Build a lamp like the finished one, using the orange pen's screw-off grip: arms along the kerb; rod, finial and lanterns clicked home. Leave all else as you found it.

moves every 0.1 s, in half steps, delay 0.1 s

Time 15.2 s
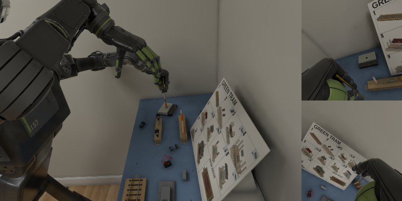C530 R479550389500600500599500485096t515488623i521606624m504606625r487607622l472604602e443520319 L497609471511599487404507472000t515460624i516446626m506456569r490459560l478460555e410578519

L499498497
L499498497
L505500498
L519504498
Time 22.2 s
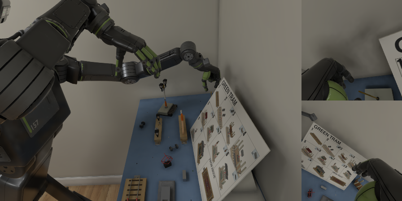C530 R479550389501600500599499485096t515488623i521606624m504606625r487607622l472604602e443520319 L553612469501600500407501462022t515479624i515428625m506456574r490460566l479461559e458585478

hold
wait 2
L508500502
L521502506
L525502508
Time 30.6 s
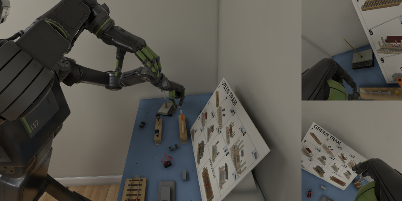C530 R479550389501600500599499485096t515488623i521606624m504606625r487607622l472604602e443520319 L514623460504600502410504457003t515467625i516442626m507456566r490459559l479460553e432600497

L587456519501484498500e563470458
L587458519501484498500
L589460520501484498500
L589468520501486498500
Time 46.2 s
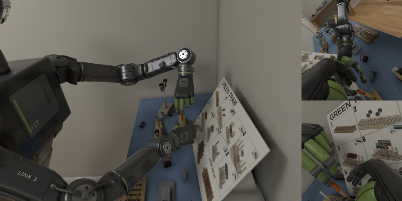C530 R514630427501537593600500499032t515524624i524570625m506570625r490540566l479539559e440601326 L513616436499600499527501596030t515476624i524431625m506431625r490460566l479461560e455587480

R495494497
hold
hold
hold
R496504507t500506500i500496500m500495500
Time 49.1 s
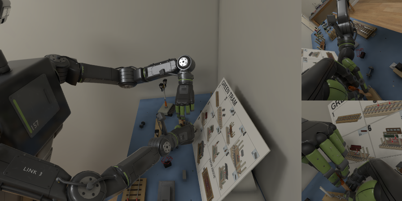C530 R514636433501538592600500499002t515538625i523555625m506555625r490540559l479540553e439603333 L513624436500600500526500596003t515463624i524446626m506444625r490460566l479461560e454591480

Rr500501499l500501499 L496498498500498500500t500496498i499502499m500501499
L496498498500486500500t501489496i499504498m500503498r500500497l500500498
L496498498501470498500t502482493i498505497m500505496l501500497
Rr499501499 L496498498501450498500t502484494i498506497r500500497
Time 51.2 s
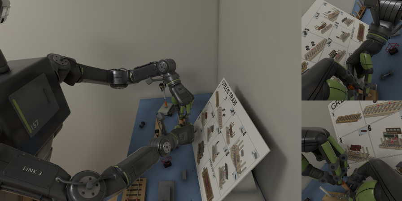C530 R514636433501538592600500499002t515538625i523555625m506555625r490542556l478542551e439603333 L513624436500600500449500586000t514460624i523449625m506445625r490457556l478459551e440597493

L496500498501446498500t503491497
L496500498503428499500t503493498i500501499m500505498
L496500496503412499500t502493498
Rt501517493i499493497m499489494r500501499 L496500494503402499500t501494498
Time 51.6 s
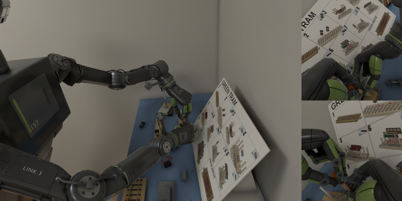C530 R514636433501538592600500499002t515538625i523555625m506555625r490542556l478542551e439603333 L512625436500600501416499555000t516460624i524449625m506445625r490457556l478459551e437599495

L498498495501400498500m500504498
L498498495501398498500
L500498496503398499500m499505498
L498498495503404499500i499501500m499504498r499500501
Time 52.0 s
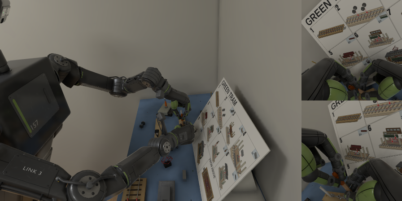C530 R514636433501538592600500499002t515537624i524555625m506555625r490543556l478542551e440603334 L512625435500600501402500482000t515460624i524449625m507445625r490457556l478459551e440605485

L497498496503432499500
L496498498502460501500t500494498i499503499m500503499
L498498499502474501500l500500501
L499498497502478501500t500496499i499503499
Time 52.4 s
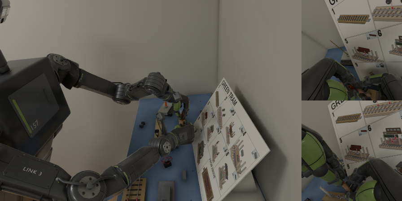C530 R514636433501538592600500499002t515537624i524555625m506555625r490543556l478542551e439603334 L512625435499600501420500440000t515460624i524448625m506445625r490457557l478459551e445608472

L500496491501482498500t501497499i499502499m500502499r500501501e532452516
L498498495500480500500m500503499r500501502l501501501e546414547
L496500503502476501500t501496498m500504498e539422533
L496498503500472500500t501494498l501500501e534432513
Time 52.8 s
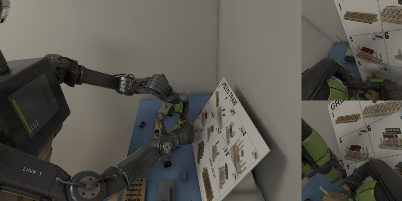C530 R514636433501538592600500499002t515537624i524555625m506554625r490543556l478542551e439603334 L513625434499600502430501428000t515460624i523449625m506445625r490458558l478459552e452599475

L498498499500472500500t501495499r500500499e531436504
L498498499500484500500t501497500m500503499r501500500
Li500501500
Lt501496499m500502499r500500501l500500501
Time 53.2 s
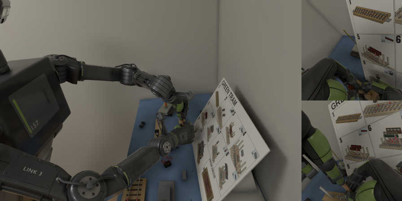C530 R514636433501538592600500499002t515537624i524554625m506554625r490543556l478542551e439603334 L513625434499600502442501418000t515460624i523448625m506445625r490458559l479459553e457587477

Rt502517494i499494498m499490495 Lt501495498i500502500m500503499
Lt500497499i500501499m500502499
Lt500499500i500501500m500501500l500500499e504490500
Lt500502500i500498500m500499500r501500499
Lt500504500i500496500m500496500
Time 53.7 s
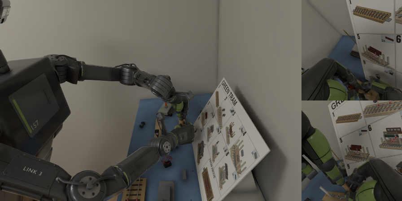C530 R514636433501538592600500499002t515537624i524554625m506554625r490543556l478542551e439603334 L513625434499600502442501419000t515460624i524448625m506445625r490458559l478459554e458586477

L498498499t500506500i501493500m500494500l501500500
Lt500506500i501490500m500493500r499500502l500500502
Li499491500r499500504
Li499496500m500499500l501503503
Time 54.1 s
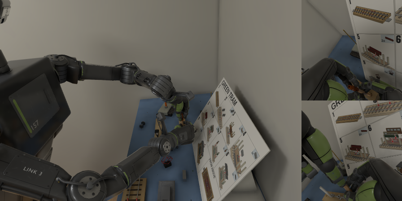C530 R514636433501538592600500499002t515537624i524555625m506554625r490543556l478542551e439603334 L513625435499600502442501419011t515466624i525442625m506439625r491458559l478459553e458586477

Lr500500503l501502503
Lr500500502l501501503e504490500
Li500501500r500500502l500500502
L496496498500510500500l500500502
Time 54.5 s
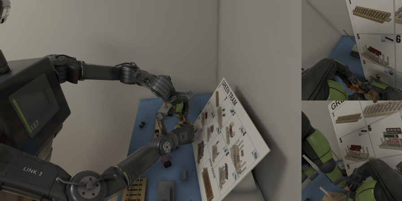C530 R514636433501538592600500499002t515537624i524555625m506554625r490543556l478542551e439603334 L513625434499600502442501419015t515468624i524438625m506438625r490458563l479461557e458585478

L496496498499524502500r500501501
L497498501499544502500r500501501e485484539
L497498501499566502500
L497498501497586501500r500501501
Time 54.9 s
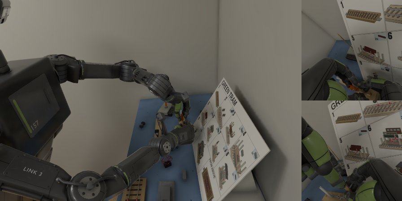C530 R514636433501538592600500499002t515537624i524555625m506554625r490543556l478542551e439603334 L513625434498600502428500431015t515468624i524438625m506438625r490459565l479461559e456583482

L496498500497598501500
L497496501497602501500
L498496499497602501500
L498498499497594501500
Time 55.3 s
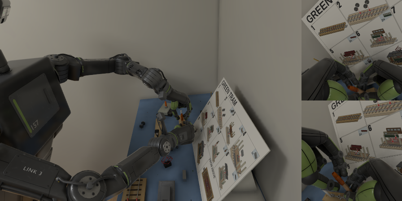C530 R514636433501538592600500499002t515537624i524554625m506554625r490543556l478542551e439603334 L512625435498600502400498495015t515468624i524438625m506438625r490460566l479461559e447578498

L500498500497588501500
L500496500497584501500
L500496500496580503500
L500496500497580501500
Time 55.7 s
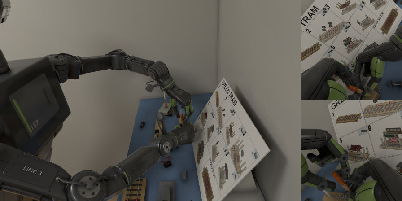C530 R514636433501538592600500499002t515537624i524554625m506554625r490543556l478542551e439603333 L512625435499600502420498560015t515468624i524438625m506438625r490460566l479461559e441575504

L498496499497584501500
L498496499497586501500
L499496497497586501500
L497498496497586501500
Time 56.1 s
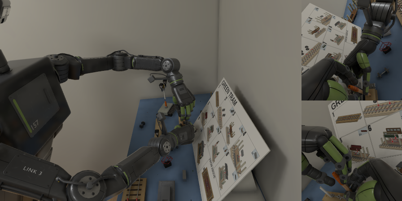C530 R514636433501538592600500499002t515537624i524555625m506554625r490543556l478542551e439603333 L513625436499600502478498597015t515468624i524438625m506438625r490460566l479461559e448577496

L497496496499572502500
L498496499500550500500
L497496501500528500500
L496498500
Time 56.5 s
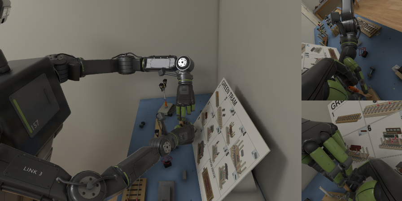C530 R514636433501538592600500499002t515537624i524555625m506554625r490543556l478542551e439603333 L513625435498600501522499598015t515468624i524438625m506438625r490460566l479461559e455577488

L496498498
hold
L498498499501500498500
hold
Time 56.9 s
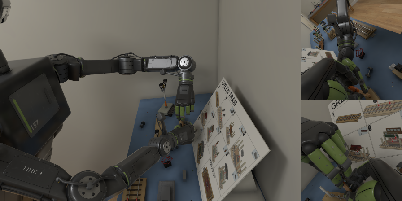C530 R514636433501538592600500499002t515537624i524554625m506554625r490543556l478542551e439603334 L513625436498600501526499596015t515468624i524438625m506438625r490460566l479461559e455577487

Lm500501500
Lt500496500i500504500m500505500
hold
Lt500496500i500504500m500505500
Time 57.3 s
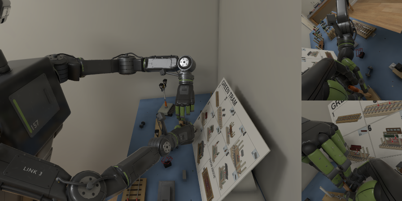C530 R514636433501538592600500499002t515537624i524554625m506554625r490543556l478542551e439603334 L513625436499600501526499596011t515466624i524440625m506440626r490460566l479461559e455577487

Lt500499500i500501500m500501500
Lt501495499i500502500m500503499r500500498l500499499
Lt500500501i500500501m500501500r500499500l500500501
Lt500497499i500502499m500503499r500500499l500499500
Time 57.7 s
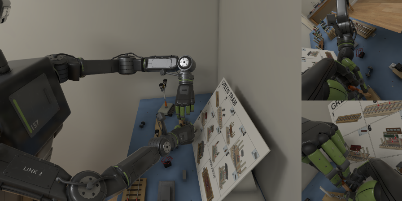C530 R514636433501538592600500499002t515537624i524554625m506554625r490543556l478542551e439603334 L513625436499600501526499596004t515462624i524443625m506444625r490460565l479461559e455577487

Lt500497499r500499498l500500498
L496498498500490500500i500503499m500503499r500500497l501500497
L496498498500476500500m500503499r500500497l501500497e488496519
L496496498503456499500r500500498
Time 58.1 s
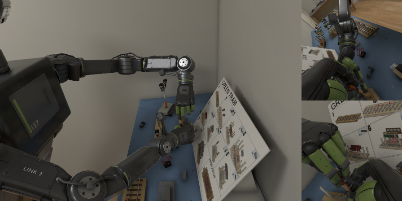C530 R514636433501538592600500499002t515537624i524554625m506554625r490543556l478542551e439603334 L513625436499600501518499598001t515462624i524445625m506445625r490459563l479461556e454577489

L496496498504434497500r500499498l500499499
L494498499504420497500l500499499
L494498499501414498500
L495498497501414498500
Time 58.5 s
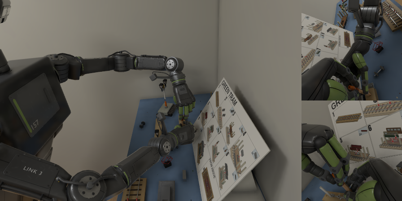C530 R514636433501538592600500499002t515537624i524554625m506554625r490543556l478542551e439603334 L513625436499600503470497595001t515462624i524445625m506445625r490459561l479460555e447576498

L496498496503416499500t500497499i499501500
L496498494503418499500t500496499r500500499l500500499
L498498495504418497500t500495499m500503499
L497498496504416497500t500496499i500502499r499499498l500500499
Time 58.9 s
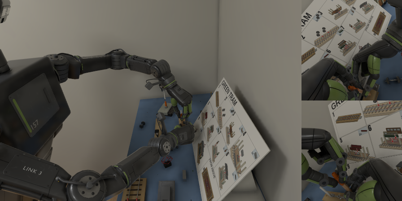C530 R514636433501538592600500499002t515537624i524554625m506554624r490543556l478542551e439603334 L512625435498600503419497559001t515461624i523445625m506445625r490459560l479460554e442575504

L497498496502412496500t500497499
L497498496504404497500t500499499i500501499m500502499r500500499
L499498497503398499500t499499500r500500501
L500498496504398497500r500501502l501500501
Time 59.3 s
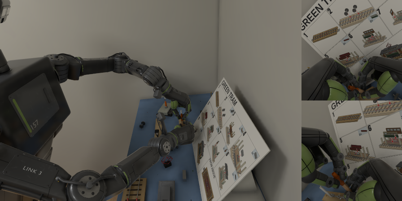C530 R514636433501538592600500499002t515537624i524554625m506554624r490543556l478542551e439603334 L512625435498600503400498494001t515461624i524445625m506445625r490458559l478460554e446578499

L498498495505402498500t500496499r500500501
L497498496504410500500e545514424
L496498498504428500500t500497499r500500499l500500499
Ri498493497m500490496 L496496498503450499500e524498456
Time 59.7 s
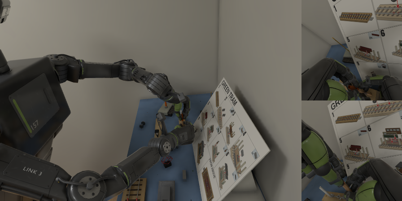C530 R514636433501538592600500499002t515537624i524554625m506554624r490543556l478542551e439603334 L513625434497600503427500431001t515461624i524445625m506445625r490458560l479460555e455583483

L496496498502470501500t500499500e517488475
L496498498502486501500l500500501
Lr500500501
Lt500498499
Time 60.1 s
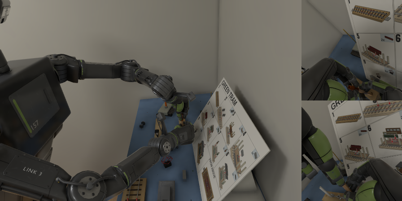C530 R514636433501538592600500499002t515537625i524554625m507554625r490543556l478542551e439603334 L512625434497600503443501418001t515461624i524445625m506445625r490459560l478460554e459582477

hold
Lt500499500i500501500m500501500
Lt500500501i500501500m500501500r500500499e504488502
L498496499t500502500i500498500m500498500
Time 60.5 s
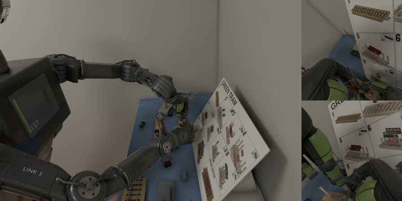C530 R514636433501538592600500499002t515537625i524554625m507554625r490543556l478542551e439603334 L512625434497600503443501418002t515461624i524445625m506445625r490459560l478460555e459582477

L498496499t500504500i500496500m500496500
Lt500505500i500495500m500495500
Lt500504500
Li500499500m500497500r500500501l500500501
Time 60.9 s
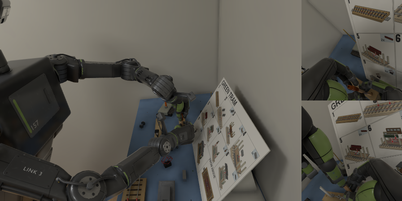C530 R514636433501538592600500499002t515537625i524554625m507554625r490543556l478542551e439603334 L512625434497600503443500418010t515466624i524441625m506441626r490459560l478460555e460581477

Lt500502500i500499500r500500502l500500502
hold
Ri498494498m498490495 Li500499501r500500502l500500502
L498498499500504500500r500500502e502486505
L498498499500514500500i500499500r500500502l500500502e498486513
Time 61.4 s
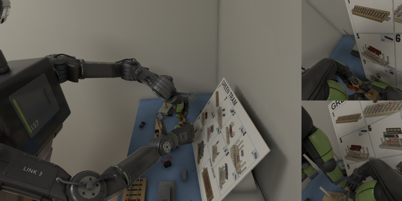C530 R514636433501538592600500499002t515537625i524554625m506554625r490543556l478542551e439603334 L512625434496600503442500418014t515468624i524439625m506438626r490459562l478460557e460581477

L496496498497530501500r500500502l501500501
L496496498496552503500r500500502
L497498501496572503500l501501501
L497498501496590503500r500501501
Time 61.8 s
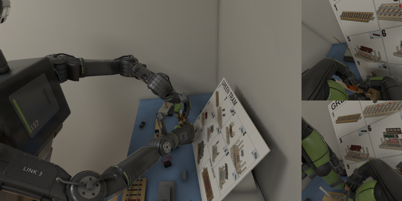C530 R514636433501538592600500499002t515537624i523554625m506554625r490543556l478542551e439603334 L513625434496600503420498440015t515468624i524438625m506438626r490459565l479460558e457578483

L497498501496600503500r500501501
L496496500495604502500
L496496498495600502500
L498498499495592502500
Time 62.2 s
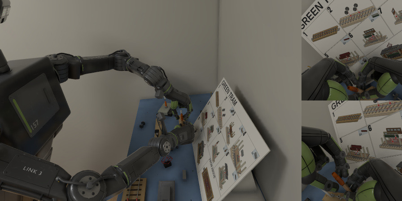C530 R514636433501538592600500499002t515537624i523554625m506554625r490543556l478542551e439603334 L512625435496600503401496511015t515468624i524438625m506438626r490460566l479461559e447575498

L500498500496586503500
L500496500496582503500
L500496500494580504500
L500496500495582502500
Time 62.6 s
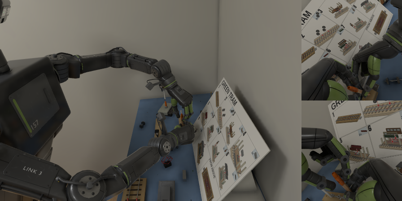C530 R514636433501538592600500499002t515537624i523554625m506554625r490543556l478542551e439603334 L512625435496600504427495569015t515468624i524438625m506438626r490460566l479461559e443572503

L499496497496584503500
L497498496496586503500
L496498498495586502500
L498496499496582503500e548502439
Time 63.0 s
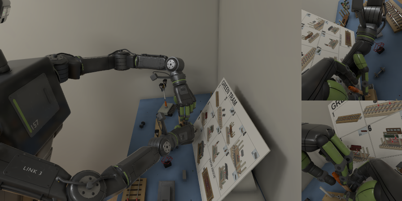C530 R514636433501538592600500499002t515537624i523554625m506554625r490543556l478542551e439603334 L513625435496600503482496598015t515468624i524438625m506438626r490460566l479461559e448574498

L499496497497566501500
L499496497498544499500
L496498500500522500500
L496496500
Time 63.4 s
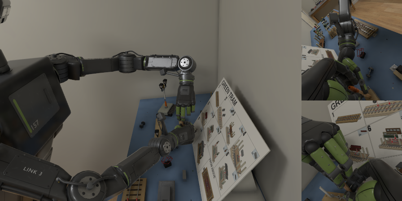C530 R514636433501538592600500499002t515537624i523554625m506554625r490543556l478542551e439603334 L513625435497600502525499597015t515468624i524438625m506438626r490460566l479461559e456575487

hold
hold
hold
Lt500495500i500504500m500505500
hold
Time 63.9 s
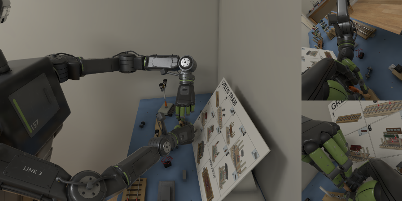C530 R514636433501538592600500499002t515537624i523554625m506554625r490543556l478542551e439603334 L513625435496600503526498597015t515468624i524438625m506438626r490460566l479461559e456575486

Lt500495500i500504500m500505500
Lt500498499i499500500m500501499
Lt500495498i499502499m500503498r500500498l500500499
Lt500494498r500500497l500500497
hold
